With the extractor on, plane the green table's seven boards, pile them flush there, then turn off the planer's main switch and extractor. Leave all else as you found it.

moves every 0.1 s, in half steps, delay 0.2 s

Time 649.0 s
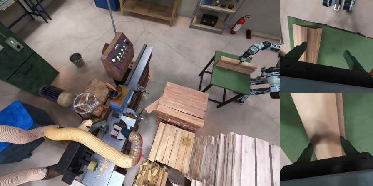C565 R871871537500600500464500407076e941821569 L908852474516591537464541416110e901828381

R486510472
R488516472500498498500
R492518486
R498512496
R500504500500500500514
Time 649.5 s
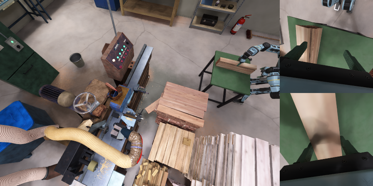C565 R869874533501600500465500406076e939823563 L908852474516591537464541416110e901828381

hold
hold
hold
hold
hold
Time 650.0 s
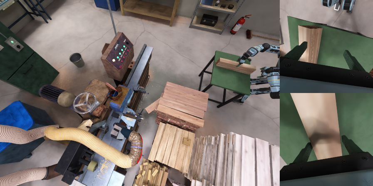C565 R868875533500600500465500406090e939823562 L908852474516591537464541416110e901828381

R500498500
R500480500
R500460500
R500452500
R500458500
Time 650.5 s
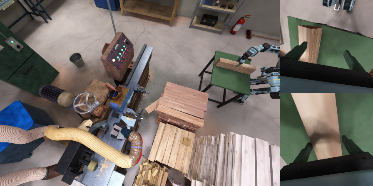C565 R868872533500600500465500406090e939821562 L908852474516591537464541416110e901828381

R500476500
hold
hold
hold
hold
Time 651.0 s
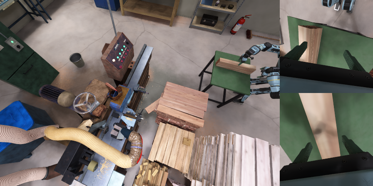C565 R868865533500600500465500406090e939819561 L908852474516591537464541416110e901828381

hold
hold
hold
R504470502 L488488488498498508500
R510440508502500504520e508462514 L476474474498496518500
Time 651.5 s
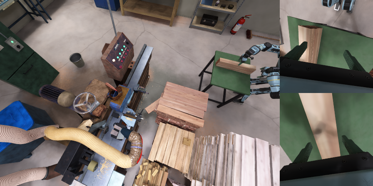C565 R868865533500600500465500406090e939819561 L908852474516591537464541416110e901828381

R526430520504500510500e521456552 L469464467496496524500
R544440529506500514500e533460581 L469462465496496524500
R557446541506502518500e546462597 L463458465496496526500
R567448547508502522500e556466601 L459454461495496530500
R575448551508502524500e566468599 L457450455495494532500
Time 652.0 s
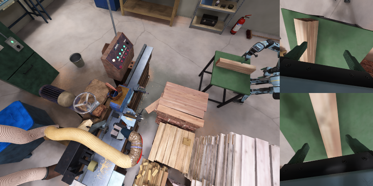C565 R875851537492600504465501406110e946808576 L901844467498593536460532414110e905823376

R581448553508502524500e574470593 L455448453495494532500
R581446555510502524500e577468581 L453448453495492532500
R581446555510502524500 L453446455495494534500
R581444555510502524500 L453446453495494534500
R581444555510502524500 L455446453495494532500
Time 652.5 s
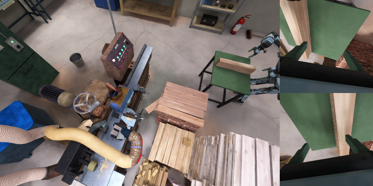C565 R896837551470595513463501407110e966800600 L889831455469590530458516411110e910819370

R581444555510502526500 L459450457497494530500
R579446555510502524500e593488548 L469460467496496524500
R575448549508502522500e591490540 L480474478496496516500
R561458539506502518500 L490488490
R540472527506502512500
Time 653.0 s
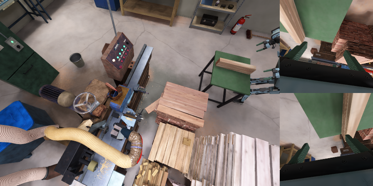C565 R918822565449584522461500408110e990797615 L879818444445580525460501409110e914818367

R516488514
R502496504
hold
R500500500500500500500
hold
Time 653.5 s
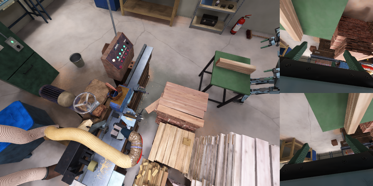C565 R925817570444579525460500408110e997797617 L878817443444579524460500408110e914818367

hold
L500500502
hold
hold
hold
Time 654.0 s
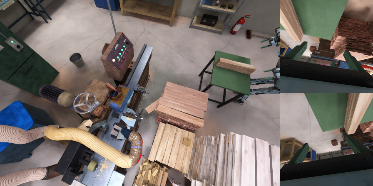C565 R925817570443579525460500408110e997797617 L878817443444579524460500408110e914818367

hold
B499499500
B495496500
B489491500
B483485500
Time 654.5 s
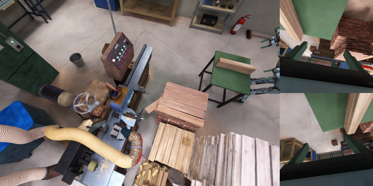C565 R925817570444579525460500408110e998797617 L878817443444579524460500408110e915818367

L506498502500500502500 B477480500
B471476500
B467472500
B464469500
B461466500
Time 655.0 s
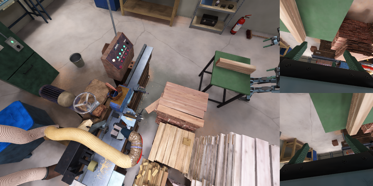C565 R940817574444579525460500408110e999797622 L893817448444579524460500408110e931818372

B459464500
B457463500
B457463500
B457464500
B459465500
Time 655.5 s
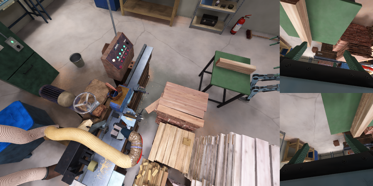C565 R968817583444579525460500408110e999797631 L921817457443579524460500408110e959818381

B461467500
B465470500
B469473500
B473477500
B478481500
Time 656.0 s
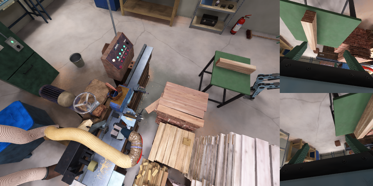C565 R994817591443579525460500408110e999797639 L948817465443579524460500408110e985818389

B484486500
B490491500
hold
hold
hold
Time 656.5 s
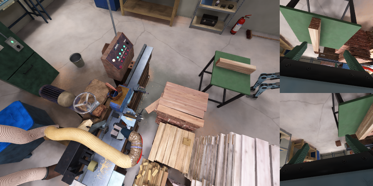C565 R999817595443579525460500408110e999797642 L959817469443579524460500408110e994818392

hold
hold
hold
hold
B501498498
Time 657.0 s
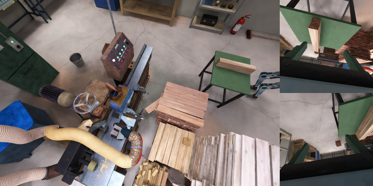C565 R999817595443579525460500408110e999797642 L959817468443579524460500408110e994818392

B505495494
B511491489
B518486484
B523482479
B528479474
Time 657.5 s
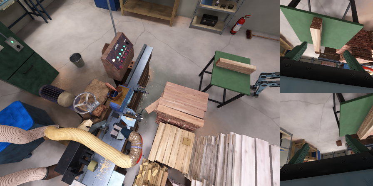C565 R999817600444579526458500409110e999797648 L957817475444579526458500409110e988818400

B533475470
B537471466
B540468462
B542466459
B545464457
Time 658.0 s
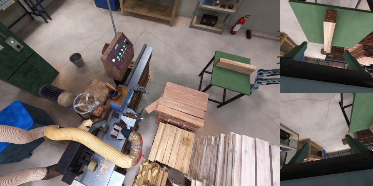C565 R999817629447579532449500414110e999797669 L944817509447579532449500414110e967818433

B548462455
B549460453
B550459452
B551459452
B550460452
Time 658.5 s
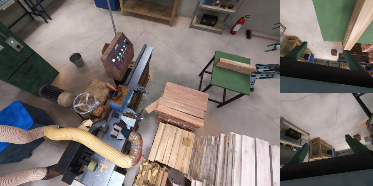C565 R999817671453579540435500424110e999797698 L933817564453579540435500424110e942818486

B549460453
B547462455
B545464457
B543466459
B540468462
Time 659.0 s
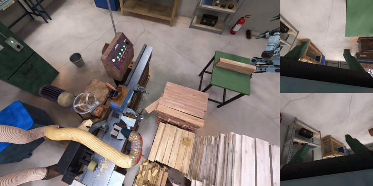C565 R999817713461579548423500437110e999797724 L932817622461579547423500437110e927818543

B536471466
B532475470
B528479474
B523483478
B517487483
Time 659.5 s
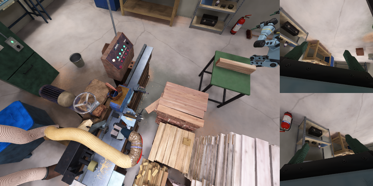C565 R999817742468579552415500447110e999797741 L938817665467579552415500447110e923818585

B512491489
B506495495
hold
hold
hold
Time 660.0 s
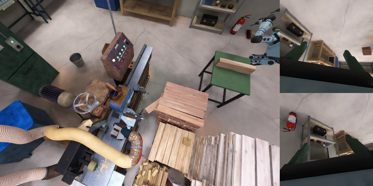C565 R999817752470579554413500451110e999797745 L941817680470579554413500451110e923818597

hold
hold
hold
B501499500
B503500500
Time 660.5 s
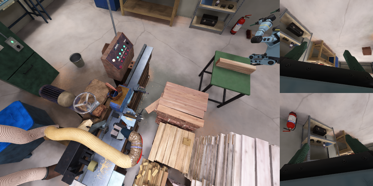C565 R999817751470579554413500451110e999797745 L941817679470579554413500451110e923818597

B505501501
B509502503
B512503505
B516503506
B519504506
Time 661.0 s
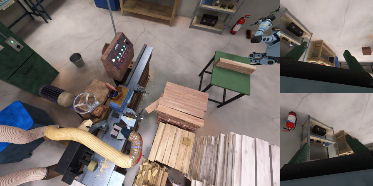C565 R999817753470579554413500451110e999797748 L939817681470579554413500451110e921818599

B523505508
B526505509
B529506510
B533507511
B536508513
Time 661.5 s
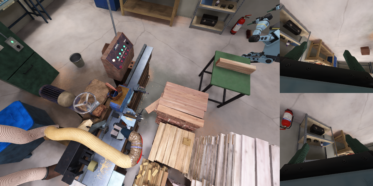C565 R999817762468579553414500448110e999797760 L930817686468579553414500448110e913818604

B539508514
B541509514
B544509515
B547510516
B550511518
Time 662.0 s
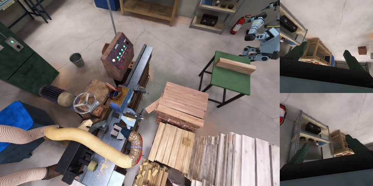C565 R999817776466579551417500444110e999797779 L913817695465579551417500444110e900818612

B553512519
B555512519
B558512520
B559513520
B561514521
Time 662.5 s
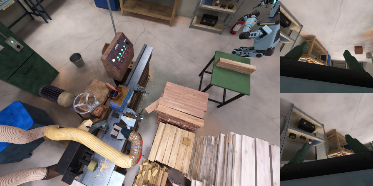C565 R990817794462579549421500439110e999797803 L889817705462579549421500439110e881818622

B564514522
B566515523
B567515524
B568515524
B570515525
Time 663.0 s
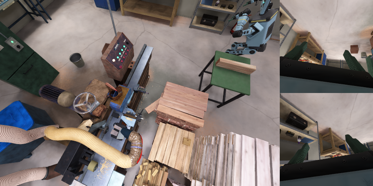C565 R953817813458579545426500432110e999797829 L859817716458579545426500432110e858818632

B571516525
B573517525
B573517525
B574517526
B574516526
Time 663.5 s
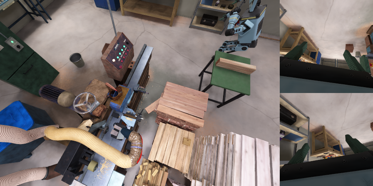C565 R909817830454579541433500426110e987797854 L824817724454579541433500426110e831818641

B575516526
B576517526
B576518526
B575517526
B575517527
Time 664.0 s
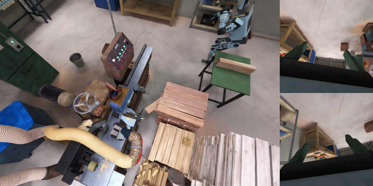C565 R861817843450579537441500419110e937797875 L787817730450579536441500419110e802818648

B574517526
B573517526
B573516526
B572516525
B571516524
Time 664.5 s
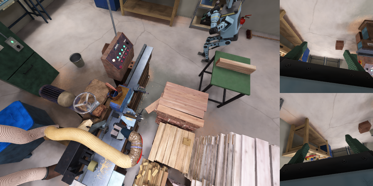C565 R812817852447579532449500414110e884797891 L750817732447579531449500414110e773818652

B570516524
B569515524
B567515524
B565514523
B563514522
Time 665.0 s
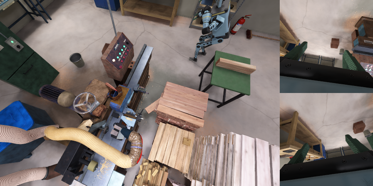C565 R766817855444579527457500410110e834797901 L715817730444579526457500410110e745818653

B562514521
B560513521
B558513520
B555512519
B553511519
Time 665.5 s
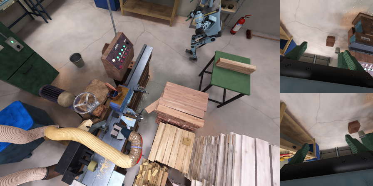C565 R724817855442579522465500406110e790797906 L684817726442579522465500406110e721818651

B550511518
B548511517
B545510515
B542509514
B538508513
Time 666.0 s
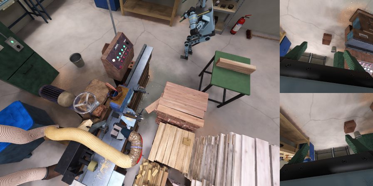C565 R690817852441579518471500404110e753797907 L659817721441579518471500404110e701818649

B535507513
B533507512
B530506510
B526505509
B523505508
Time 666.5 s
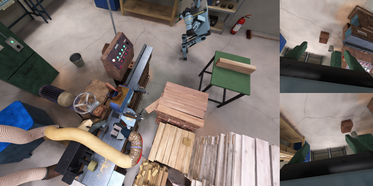C565 R667817849440579515476500403110e728797907 L641817716440579515476500403110e687818646

B520504507
B516503506
B512503504
B509502503
B506501502
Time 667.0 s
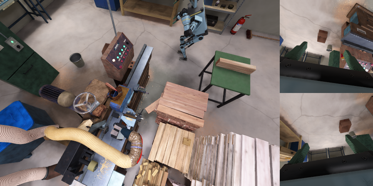C565 R653817847440579514478500402110e714797906 L631817713440579513478500402110e680818645

hold
hold
hold
hold
hold
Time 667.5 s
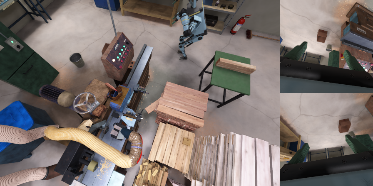C565 R651817846440579513479500402110e713797906 L630817713440579513479500402110e679818645

hold
hold
hold
hold
hold
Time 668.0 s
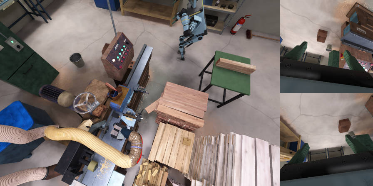C565 R651817846440579513479500402110e713797906 L630817713440579513479500402110e679818645

B504499503
B509497507
B515495511
B521493514
B527492518
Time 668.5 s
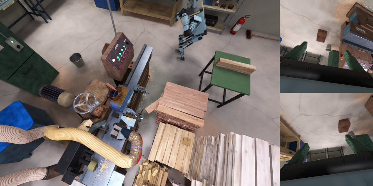C565 R648817846440579513480500402110e707797907 L629817712440579512480500402110e679818645

B532491523
B537489526
B542488529
B546487532
B550486535
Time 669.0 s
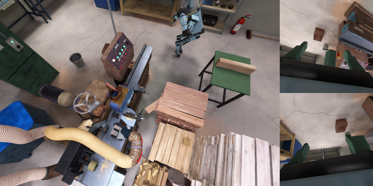C565 R627817845439579508488500401110e679797911 L619817710439579507488500401110e673818648

B554484538
B558483541
B561483543
B564483545
B566482546
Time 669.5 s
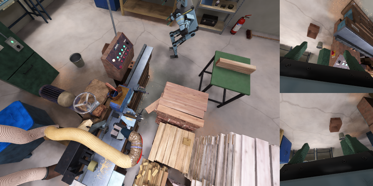C565 R591817840438579499502500400110e631797912 L602817705438579498502500400110e664818651

B569481548
B570481549
B571481550
B571481550
B572481550
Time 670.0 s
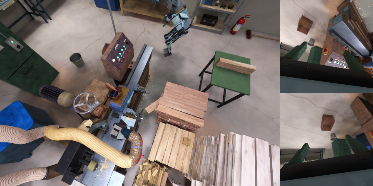C565 R547817825440579488520500402110e573797903 L581817695440579487520500402110e653818652

B572481550
B571481549
B569481549
B568481548
B566482546
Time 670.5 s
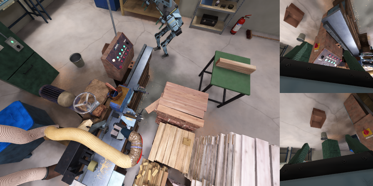C565 R505817802443579477538500407110e516797884 L563817680443579477538500407110e641818652

B564482544
B560483542
B556484540
B553485537
B549486534
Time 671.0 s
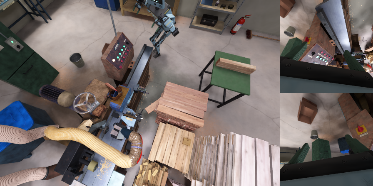C565 R471817775448579468553500415110e469797858 L548817664448579467553500415110e631818650

B545488531
B540489528
B535490525
B530491522
B524492518
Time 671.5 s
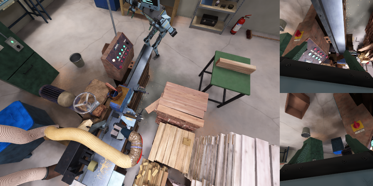C565 R450817752452579462563500422110e440797835 L540817651452579461563500422110e624818647

B519494513
B513496509
B508497506
hold
hold
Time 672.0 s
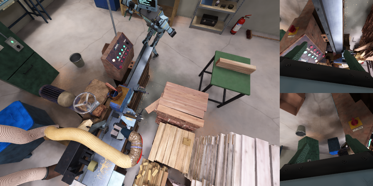C565 R441817741454579459567500426110e429797825 L537817645454579459567500426110e621818646

hold
hold
hold
hold
hold
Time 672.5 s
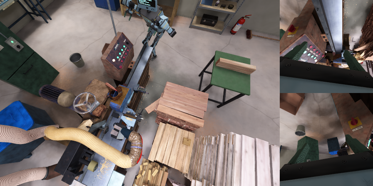C565 R441817740454579459567500426110e428797825 L537817645454579459567500426110e621818646

hold
hold
hold
hold
R500504496498500500460
